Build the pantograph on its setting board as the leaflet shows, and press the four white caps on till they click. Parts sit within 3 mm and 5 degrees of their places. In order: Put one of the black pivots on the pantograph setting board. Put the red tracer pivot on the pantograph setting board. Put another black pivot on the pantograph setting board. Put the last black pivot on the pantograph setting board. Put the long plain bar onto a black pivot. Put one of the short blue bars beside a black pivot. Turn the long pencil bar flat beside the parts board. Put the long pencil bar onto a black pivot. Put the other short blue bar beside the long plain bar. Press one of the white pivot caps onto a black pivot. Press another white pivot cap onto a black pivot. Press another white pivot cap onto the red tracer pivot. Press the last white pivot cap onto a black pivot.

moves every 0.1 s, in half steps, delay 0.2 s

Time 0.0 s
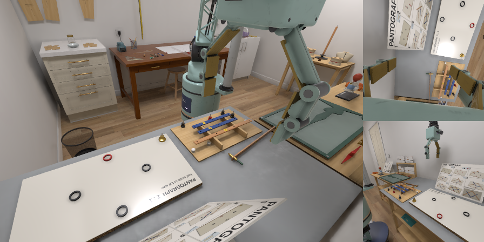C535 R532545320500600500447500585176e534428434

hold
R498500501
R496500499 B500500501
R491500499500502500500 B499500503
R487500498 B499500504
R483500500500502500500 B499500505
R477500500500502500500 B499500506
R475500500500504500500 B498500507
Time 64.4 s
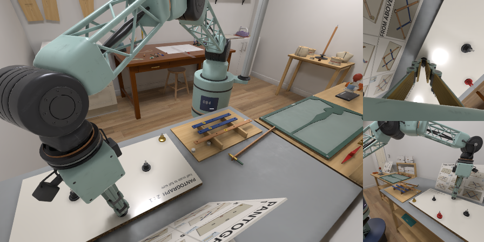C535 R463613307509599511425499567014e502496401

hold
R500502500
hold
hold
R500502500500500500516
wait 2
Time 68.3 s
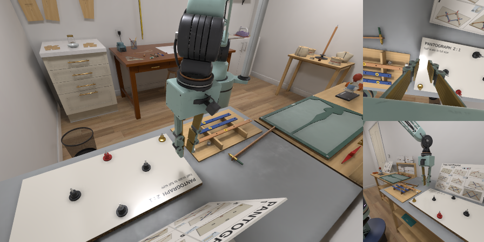C535 R511599352495600505420499441030e536438435

R547500543501462497500
R547500543501462497500
R545500544501464497500
R545498544501464496500
R544500542501464496500
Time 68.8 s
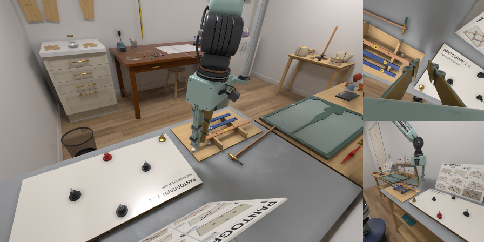C535 R523599363494600502445499416030e544430443

R545498544501464497500
R547500543503464497500
R547498543503464497500
R543500544501464496500
R545500544501462496500
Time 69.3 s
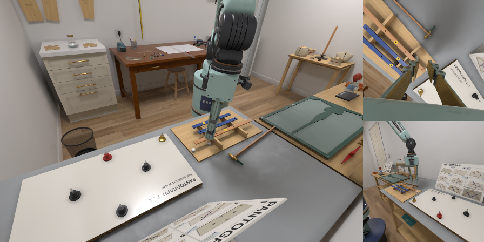C535 R535599375495600501477499403030e550424450

R545500544503462497500
R545500544503464497500
R545498544502464495500
R545498544502464495500
R546502541503464497500
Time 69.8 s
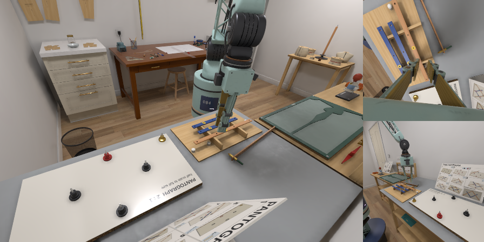C535 R548598387497600499512499401030e556419458

R544502542503464497500
R542506541503466497500
R536512536502470495500
R531514529502474495500
R522520520503482497500
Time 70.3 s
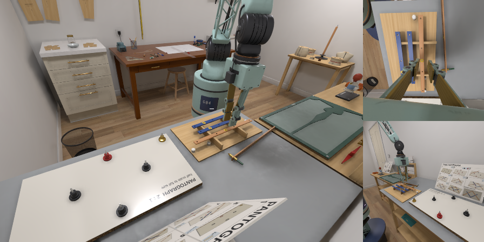C535 R559600398498600499543500410030e561416463

R515522514501488497500
R507520508
R501512504
R500506500502500499500
hold
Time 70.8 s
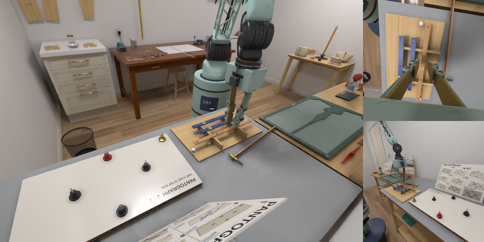C535 R563605401500600500552500415030e562418460

hold
hold
hold
R500512500
R500522500
R500530500
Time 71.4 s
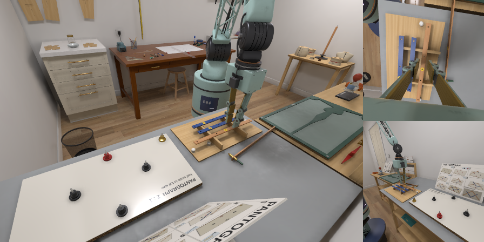C535 R563606401500600500552500415030e562418459

R501528502
R501524502
R500514500
R500504500
hold
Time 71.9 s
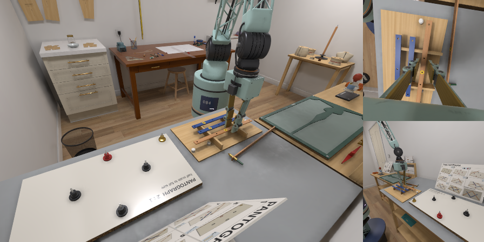C535 R563612401500600501552501415030e562422453

R500500500500500500470
hold
hold
hold
hold
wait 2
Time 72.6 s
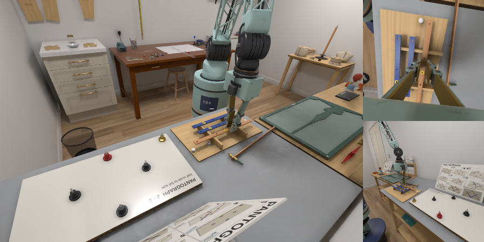C535 R563612401500600500552500415017e562422453

hold
R500490500
R500476500
R495456498500504500500
R489446491500508500500
R478450484500516500500
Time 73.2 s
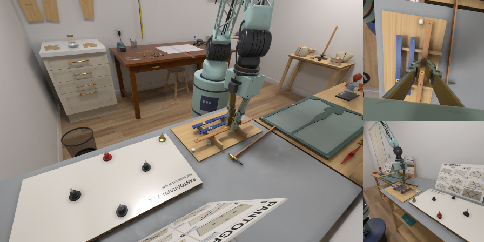C535 R562607401500600500551500414016e562419458

R466464476500526500500
R457480468502532499500
R452488464501536502500
R450496464501536502500
R450500466499536503500
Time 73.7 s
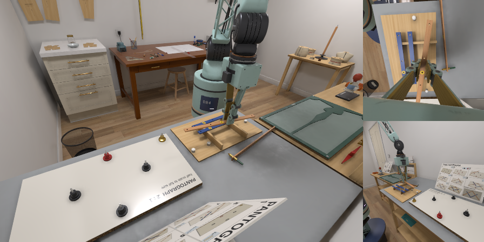C535 R553598394501600501529500404017e557417462

R450502464499538503500
R452500464499538503500
R450498464499538503500
R450500466499536503500
R450502466499536503500
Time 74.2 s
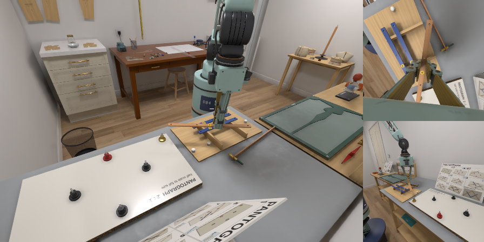C535 R540598385501600501494501400017e549421456

R452502464499536503500
R450500464499538503500
R450500464499538503500
R452500466497536503500
R452500466497536503500
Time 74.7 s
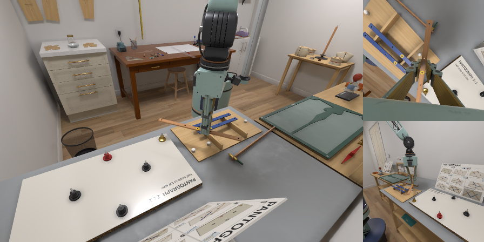C535 R526598376501600501460502409017e542425451

R450500466499538503500
R450500464499538503500
R450500464499536503500
R450500466499536503500
R450502466499536503500
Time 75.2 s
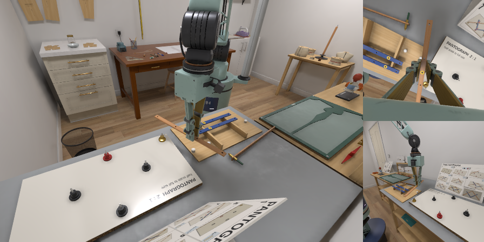C535 R513598366501600501431501428017e535430445

R452500464499536503500
R452502464499538503500
R450500464499538503500
R452500466499536503500
R452500466499536503500
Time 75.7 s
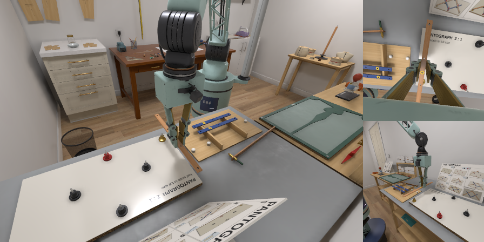C535 R499598357501600501410501457017e528436440

R450500466496538501500
R450502464496538501500
R450500464499536503500
R450500464499536503500
R452504466499536503500
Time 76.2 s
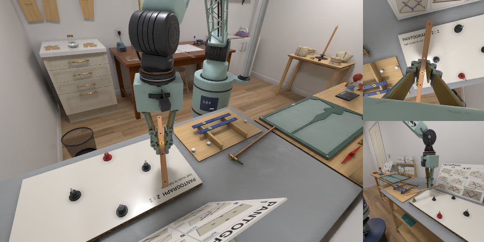C535 R486598348501600501400501490017e520442434

R455506467498534501500
R460512471499530503500
R467516478499526503500
R477520483497518503500
R483522489496510501500
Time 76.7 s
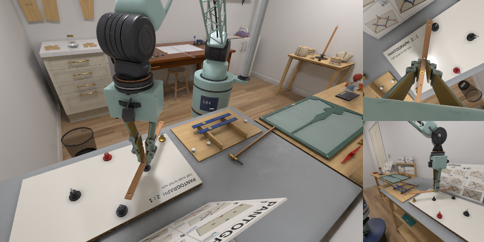C535 R474600340501600501402500521017e514450428

R492518494498506501500
R497514499
R500506500
hold
hold
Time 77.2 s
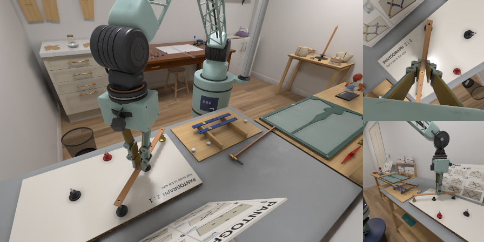C535 R472605338500600500403500526017e512453427

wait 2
R500508500
R500516500
R499522498
R500520500
R500522500
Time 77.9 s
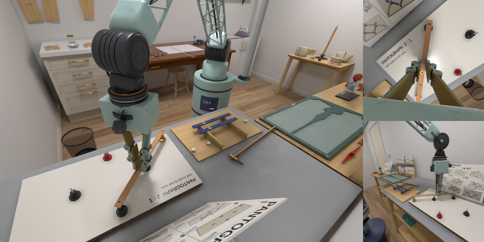C535 R472607338500600501403500526017e511455425

R500522500
R500518500
R500510500
hold
R500504500
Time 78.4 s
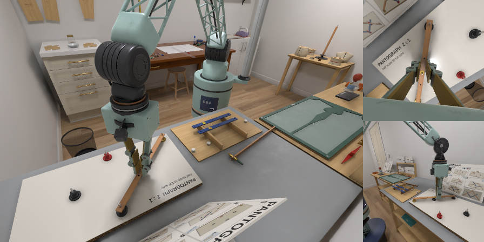C535 R472612338500600500403500526016e511456424

hold
hold
R500504500500500500513
hold
hold
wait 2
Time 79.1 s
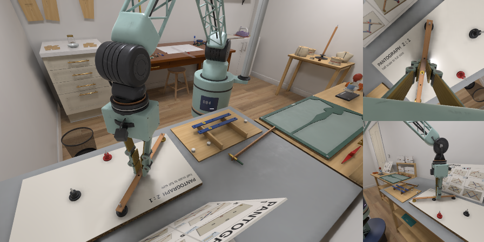C535 R472612338500600500403500526029e511457424

hold
hold
R500490500
R500476500
R501460502
R506452504
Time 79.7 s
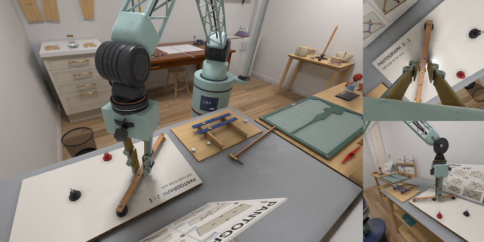C535 R472610338500600500403500526030e511455425

R520454516500506500500
R536462532500510500500
R556474551502516499500
R570482562502520499500
R577492569502522499500
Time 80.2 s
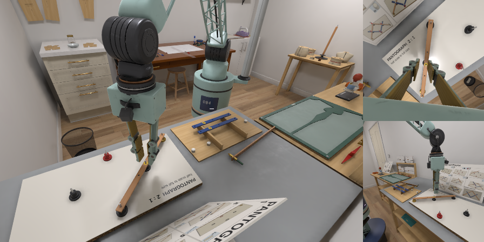C535 R480600344500600499406500533030e517445433

R577496571502520499500
R577500571504520499500
R577500571503522497500
R577500569503522497500
R577498569503522497500
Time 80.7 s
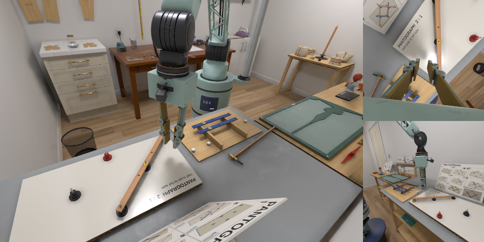C535 R500599363499600498414500551030e529432444

R579500570505522496500
R577500571505520496500
R577500569503520497500
R577500571503522497500
R577500569503522497500
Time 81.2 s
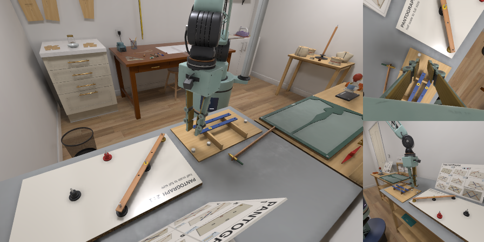C535 R521599382499600499426500567030e541422455

R577500569503520497500
R574502568503520497500
R570506562503520497500
R561512553503516497500
R547516543503512497500
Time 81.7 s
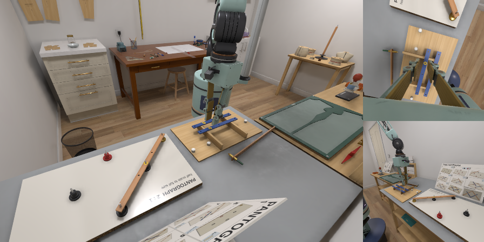C535 R541599400498600499441500581030e552416465

R531522529502510495500
R519522517
R508518506503502497500
R503512503
hold
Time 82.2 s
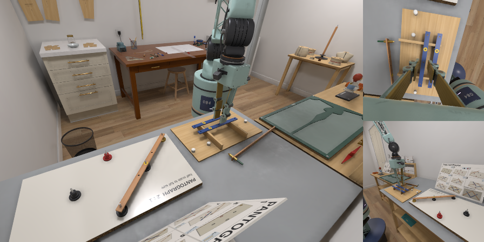C535 R549604407499600499447500585030e555416464

hold
hold
hold
hold
R503512501
R503524501
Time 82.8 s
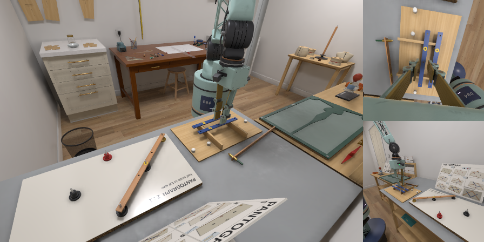C535 R549605407500600500447500585030e555416463

R502532499
R500530500
R500524500
R500514500
R500506500
